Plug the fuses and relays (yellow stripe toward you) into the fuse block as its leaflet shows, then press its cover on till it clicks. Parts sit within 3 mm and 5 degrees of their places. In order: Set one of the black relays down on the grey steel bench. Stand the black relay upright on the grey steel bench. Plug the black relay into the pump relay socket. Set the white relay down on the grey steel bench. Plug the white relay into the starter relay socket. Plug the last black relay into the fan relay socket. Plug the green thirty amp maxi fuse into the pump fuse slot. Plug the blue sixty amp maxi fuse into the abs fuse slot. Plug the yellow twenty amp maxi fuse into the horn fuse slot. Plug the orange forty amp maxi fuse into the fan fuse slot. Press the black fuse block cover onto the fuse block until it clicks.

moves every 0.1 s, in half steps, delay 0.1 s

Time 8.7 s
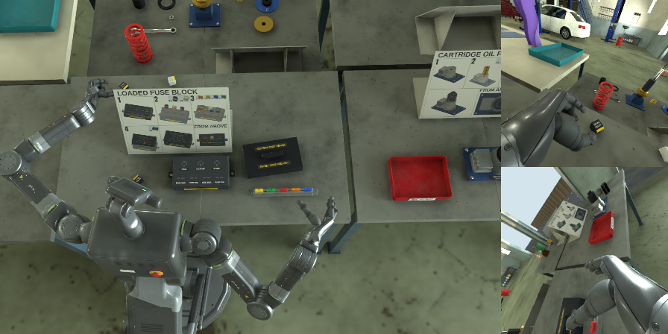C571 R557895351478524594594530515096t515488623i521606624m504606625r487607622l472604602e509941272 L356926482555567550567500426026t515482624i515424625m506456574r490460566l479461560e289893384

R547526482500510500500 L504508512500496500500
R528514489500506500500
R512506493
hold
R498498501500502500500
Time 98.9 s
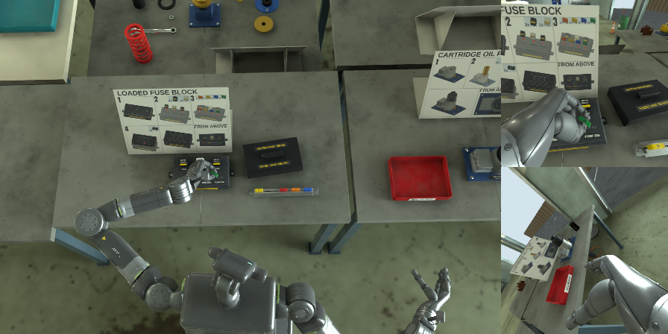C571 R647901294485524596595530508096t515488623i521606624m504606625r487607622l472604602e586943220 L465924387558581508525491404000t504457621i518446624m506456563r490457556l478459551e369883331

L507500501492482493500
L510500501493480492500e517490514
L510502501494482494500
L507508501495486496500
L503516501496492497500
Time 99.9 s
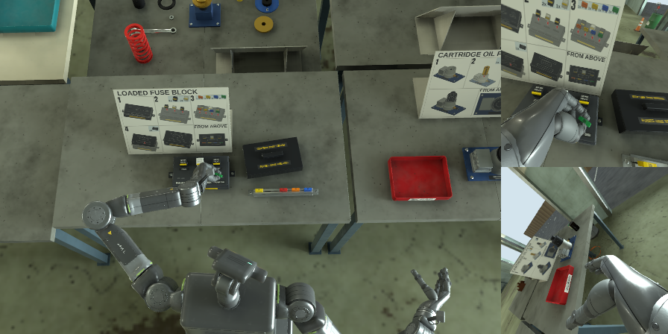C571 R647901294485524596595530508096t515488623i521606624m504606625r487607622l472604602e586943220 L468927387562577514544481413000t504457621i517446624m506456562r490457556l478459551e374882336

Lt510487496i502513494
Lt510488497i502512495
Lt510489497i501510496
Lt509490497i500509496
Li500508496
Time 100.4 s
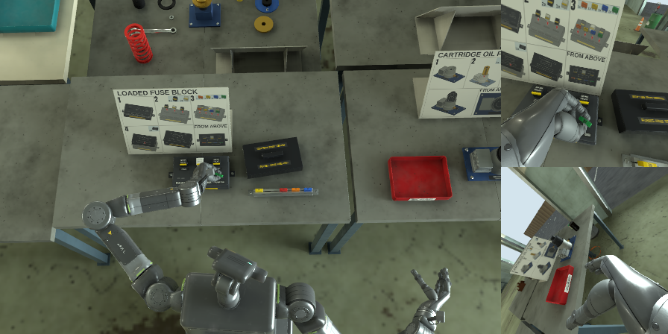C571 R647901294485524596595530508096t515488623i521606624m504606625r487607622l472604602e586943220 L468926387562577514544481412000t505458622i518446624m506456563r490457556l478459551e374882336

Lt508490497
hold
Li501509497
L499500503496494500500
L499500503491488500500
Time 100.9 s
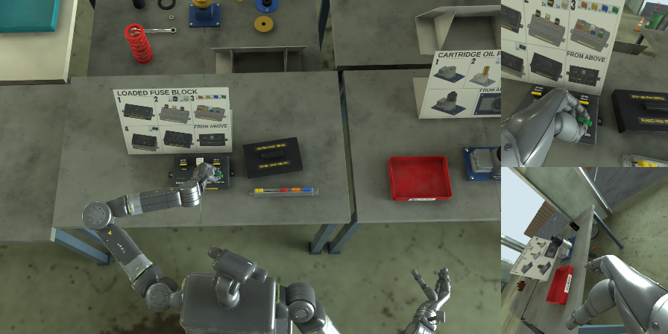C571 R647901294485524596595530508096t515488623i521606624m504606625r487607622l472604602e586943220 L468926387562577514544481412000t506459622i518444624m506455563r490457556l478459551e374882336

L501498502489486501500
L499498503489486501500
L499500503489486501500
L498500501488484502500t505491497
L499500503488484502500
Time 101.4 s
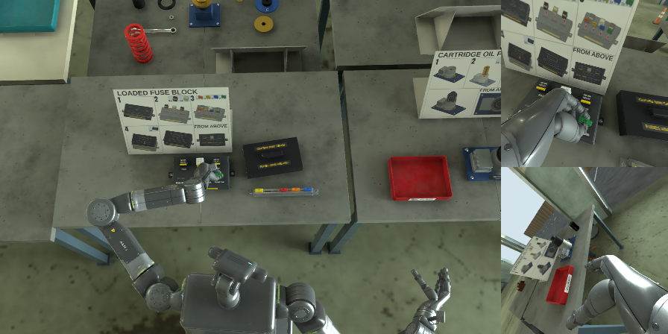C571 R647901294485524596595530508096t515488623i521606624m504606625r487607622l472604602e586943220 L468927388559579515555473421000t506459622i518444624m506456563r490457556l478459551e378880338

L499500503488484504500
L499500503488486502500
L499498503488486502500
L498500501490488503500e518488508
L498500501494490501500
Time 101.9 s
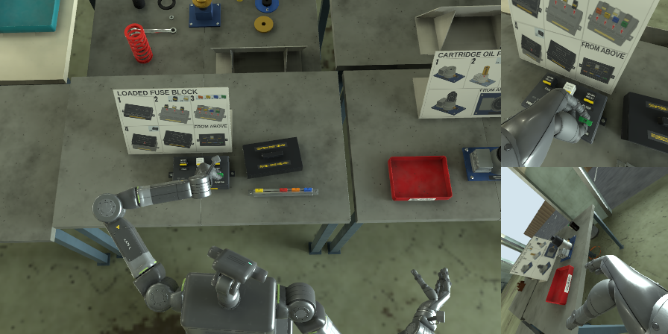C571 R647901294485524596595530508096t515488623i521606624m504606625r487607622l472604602e586943220 L469927388555582514567466433000t506459622i518444624m506456563r490457556l478459551e384878342

hold
hold
hold
L496500500509510495500
L495502498516520491500
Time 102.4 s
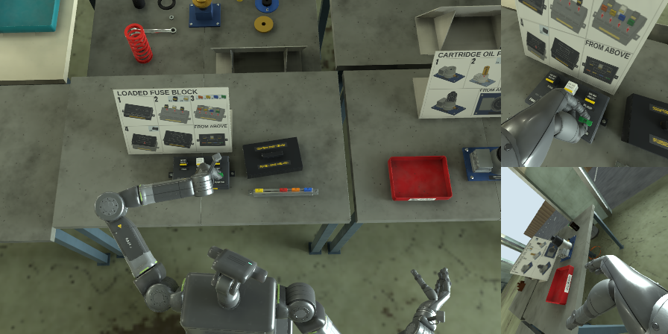C571 R647901294485524596595530508096t515488623i521606624m504606625r487607622l472604602e586943220 L469927388554583514570465437000t506459622i518444624m506456563r490457556l478459551e385877342

L495502498512516493500
L497502499
L500504500
L501506502
L498508501
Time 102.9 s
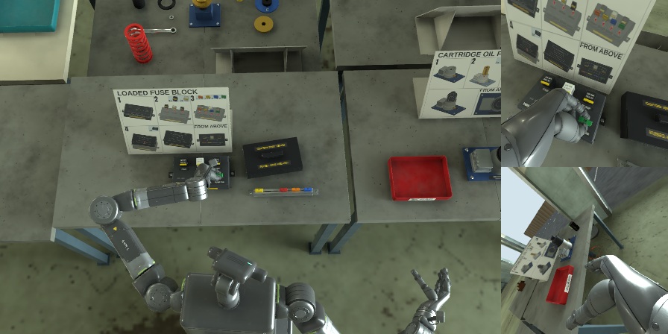C571 R647901294485524596595530508096t515488623i521606624m504606625r487607622l472604602e586943220 L468927388559580515562468428000t506459622i518444624m506456563r490457556l478459551e380879340

L496508502
L496506502
L498508501
hold
hold
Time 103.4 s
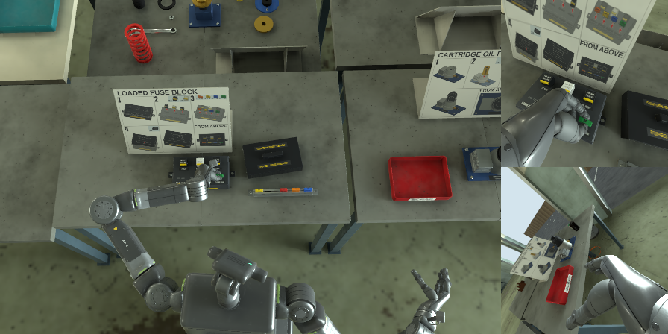C571 R647901294485524596595530508096t515488623i521606624m504606625r487607622l472604602e586943220 L468929388559579515562468428000t506459622i518445624m506456563r490457556l478459551e380880340

hold
L496506502t507483494i501513494
L496508502t507480492i501516493
L498514501t507479492i502517493
L499516503i503517492
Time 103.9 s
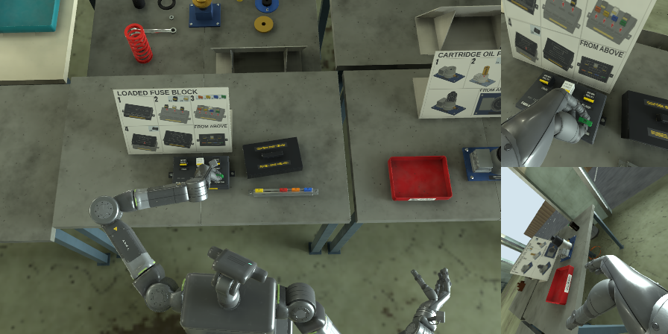C571 R647901294485524596595530508096t515488623i521606624m504606625r487607622l472604602e586943220 L468929388559579515562468428000t505459622i517446624m506456562r490457556l478459551e380881340

L498520501i502515493
L499518503i496509496e504500503
L499522503
L498526501t510481492i499510495
Lt511482493i501513494
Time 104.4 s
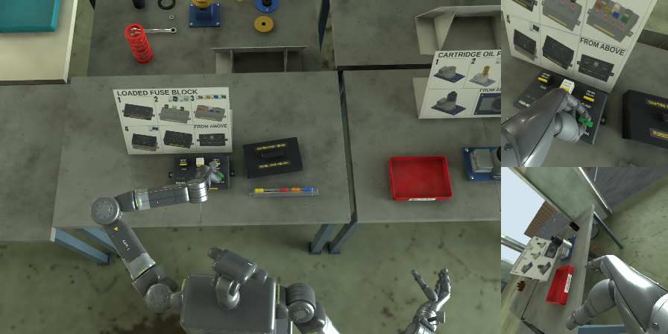C571 R647901294485524596595530508096t515488623i521606624m504606625r487607622l472604602e586943220 L468931388559579516562468428000t503457621i518448623m506456562r490457556l478459551e380881340

L497516499t514482494i501515493
L498510501
L500500500
L503492505i494512494
L503488505
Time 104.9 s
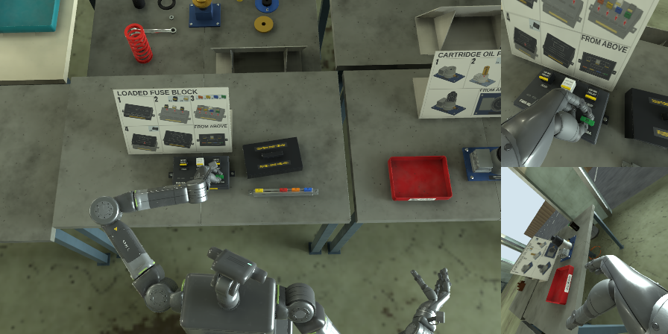C571 R646901294485524596595530508096t515488623i521606624m504606625r487607622l472604602e586943220 L468932387559580514562467429000t507457622i527451623m506456562r490457556l478459551e380881340

L500488504
L500490504i494514492
hold
hold
Lt512487496i501513494
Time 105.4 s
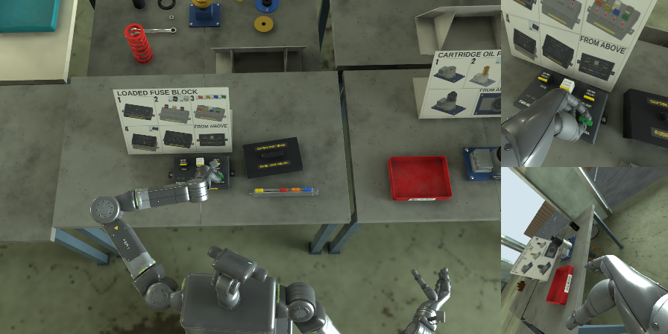C571 R647901294485524596595530508096t515488623i521606624m504606625r487607622l472604602e586943220 L468931388559580514562467429000t503457621i519448624m506456562r490457556l478459551e380881340

L497498499t506495499i502504498
L497496499t502500500i501499500
L498494501t501501500i500498500
L496494502t501502500i500498500
L496492500t502502500
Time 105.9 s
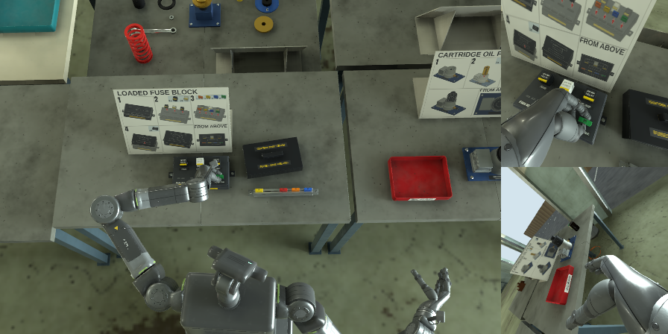C571 R647901294485524596595530508096t515488623i521606624m504606625r487607622l472604602e586943220 L469931388559580515562468428000t502458621i520445624m506456562r490457556l478459551e380881340

L497478499t503508501i500494501m500500502r500501501l500501501
L502466499t508515502i498489501m500501506r500501502l501502503
L517460498503504501500t509512502i497489501r500502506l501502505
L537462496504510503500t507507502i497494501m500500506r500501504l500500504
L565476490506518503500t504502501i497498500m500500506r500501506l500500503e546476523
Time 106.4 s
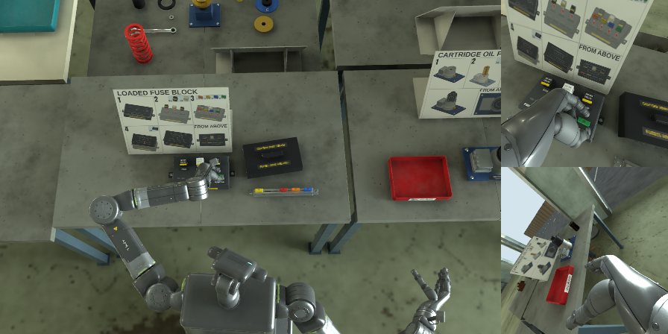C571 R647901294485524596595530508096t515488623i521606624m504606625r487607622l472604602e586943220 L470924387559580515561468427010t510471623i519435625m506457567r490458559l479461554e381878340

L587492485509522504500m500500505r500501505e565478531
L596500484512524505500t502500500r500502503l500500502e575486534
L596500484512524505500i499500500r500500502e576490532
L598498483511526503500m500500501r500500501l500500502e579492528
L598498483511526503500e581496524
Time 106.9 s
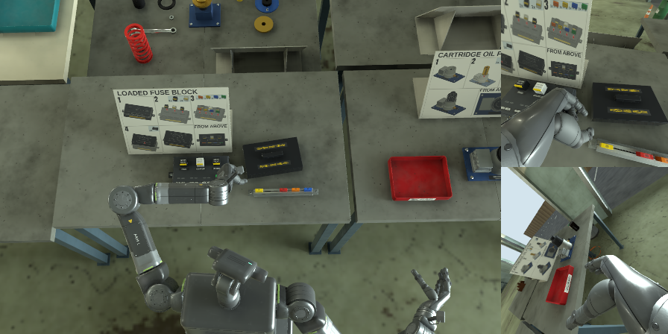C571 R647901294485524596595530508096t515488623i521606624m504606625r487607622l472604602e586943220 L493921383557581510546478414013t515473624i516433625m506457574r490460565l478460558e399873348

L598498483511524503500l501500501e579498521
L598498483513526502500e583494514
L598500483511526503500
L595498483511524503500l500501501
L597498482511524503500
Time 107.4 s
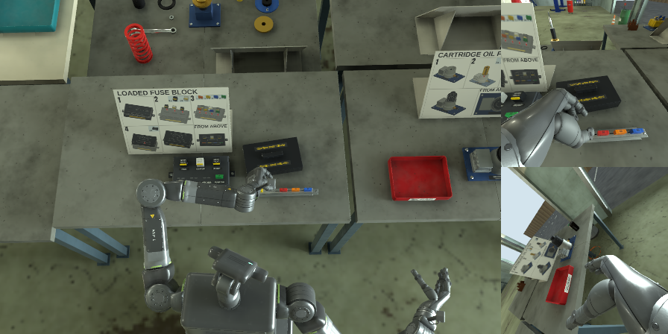C571 R647901294485524596595530507096t515488623i521606624m504606625r487607622l472604602e586943220 L520921378556583505525489404013t515473624i515433625m507457574r490460566l479460559e421872353

L593500484511524503500e580500497
L584504487511522503500e573510497
L567510489510518501500e558534503
L537520493505510502500e534552509
L513526500e515554510
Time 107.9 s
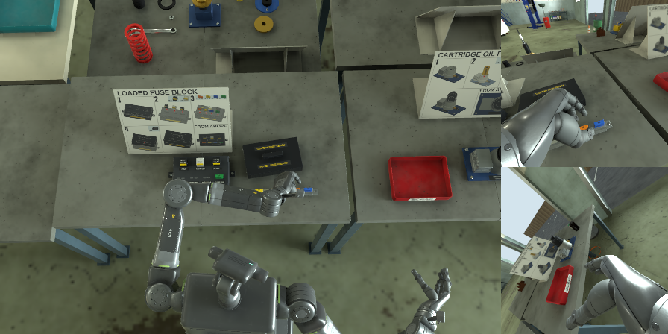C571 R647901294485524596595530508096t515488623i521606624m504606625r487607622l472604602e585943220 L545922373553585501504499400013t515473624i515433625m507457574r490460566l478461560e441875353

L503516501
hold
hold
hold
L507508510
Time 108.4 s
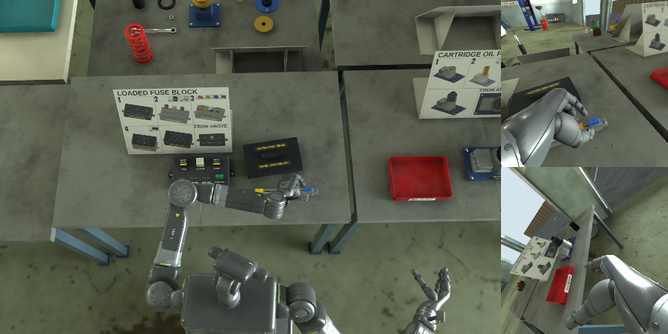C571 R647901294485524596595530508096t515488623i521606624m504606625r487607622l472604602e586943220 L547926373553585501503500400013t515473624i515433625m507457574r490460566l478461560e443882354

L519516519
L525528521501502497500e525536500
L520534516e522552502
L510534510e514542501
L502532504e507528501
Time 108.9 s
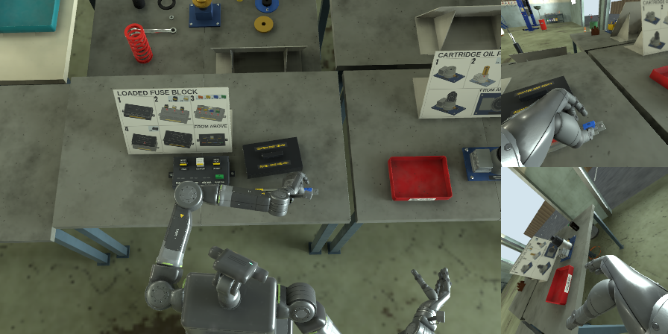C571 R647901294485524596595530508096t515488623i521606624m504606625r487607622l472604602e586943220 L552932377554584501502500400013t515473624i515433625m507457574r490460566l478461560e447889355

L497526499e507524501
L497520499e504526500
L498510501
hold
hold
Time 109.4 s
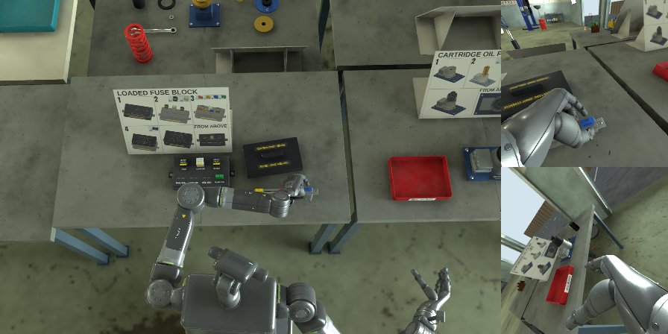C571 R647901294485524596595530508096t515488623i521606624m504606625r487607622l472604602e586943220 L552938377554584501502500400013t515473624i515433625m506457574r490460566l478461560e447896355

hold
Lt500496500i500504500
hold
Lt500496500i500504500
Lt500496500i500504500
Li500504500
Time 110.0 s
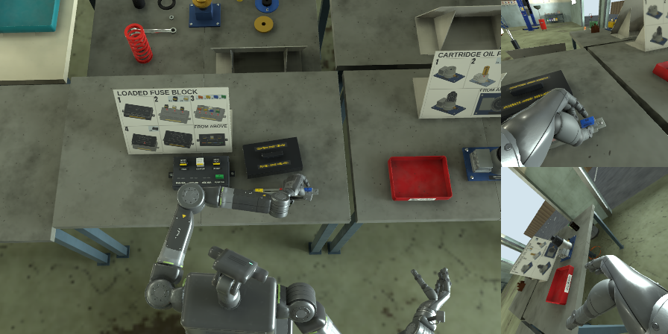C571 R647901294485524596595530508096t515488623i521606624m504606625r487607622l472604602e586943220 L552939377554584501502500400007t515469624i515437625m507457574r490460566l478461560e447896355

Lt500497500i500504500
Lt500496500i501505500
Li501505500
Lt500496500i501505500
Lt500499500i500501500
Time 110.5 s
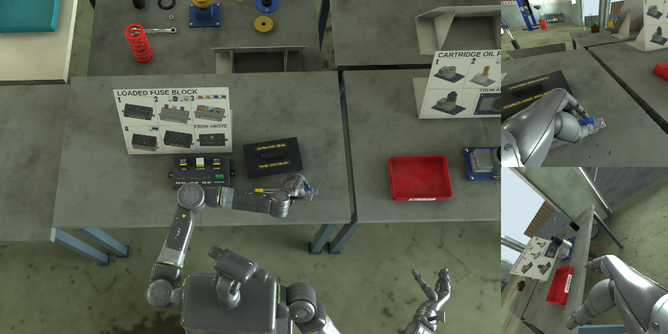C571 R647901294485524596595530508096t515488623i521606624m504606625r487607622l472604602e586943220 L552939377554584501502500400000t515465624i516443626m506457574r490460566l478461560e447896355

Lt501494498i501506498m500500499r500500499l500499499
Lt501488496i502512495m500500497r500500497l501500497
Lt501485494i502515493l501499497
Li502514494m500500497r500500497
Lt502485495i503514495m500500497r500500497l501500497
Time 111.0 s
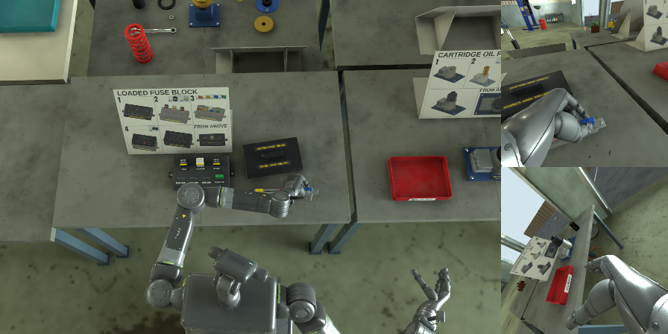C571 R647901294485524596595530508096t515488623i521606624m504606625r487607622l472604602e586943220 L552939377554584501502500400000t515463624i516445625m507457572r490460563l479461557e447896355

Lm500500497l500500498
Lm500500497r500500497l500500498
Li501515494m500500497r500500497l500500498
hold
L498488501m500500497r500499498l500499498
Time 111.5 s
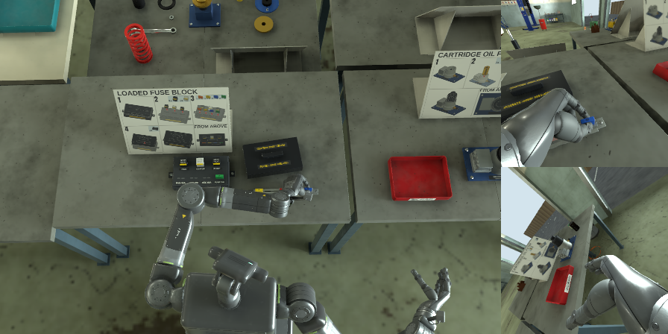C571 R647901294485524596595530508096t515488623i521606624m504606625r487607622l472604602e586943220 L552939377554584501502500400000t516463624i516444625m507456567r490460559l479460554e447896355

L498468501
L497444499
L496424500m500499498r499499499l500499499
L477424503e488456499
L442436506e451462506
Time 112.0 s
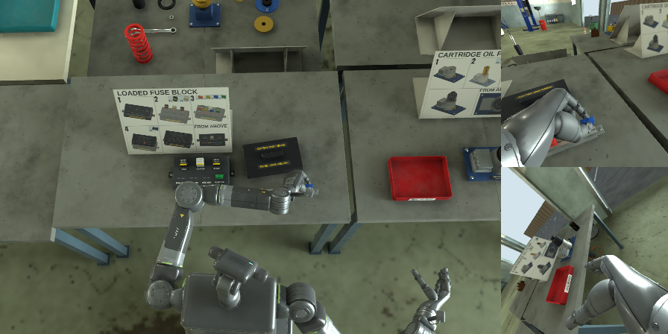C571 R647901294485524596595530508096t515488623i521606624m504606625r487607622l472604602e586943220 L552925377554584501502500400000t515463624i516444625m507456564r490459557l478459552e447891355

L413458508500500500500r500499499l500499499e423478510
L397480510e406492507
L388494511e397502503
L388500511e393508496
L390502512e399510489
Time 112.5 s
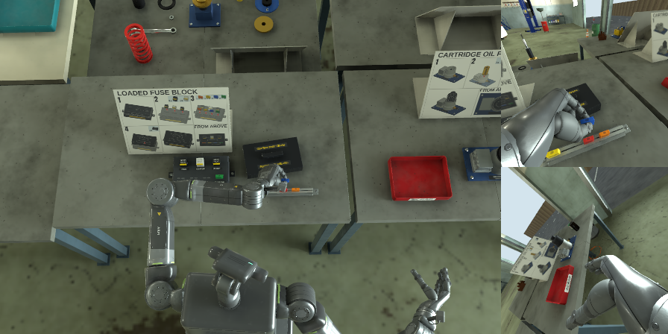C571 R646901294485524596595530508096t515488623i521606624m504606625r487607622l472604602e586943220 L526918379554584502502501400000t515463624i516444625m507455563r490458556l478458551e425885356

L390500512e394508480
L389502510e396508472
L388500511e399510464
L388500511e399514457
L390500512e404510449
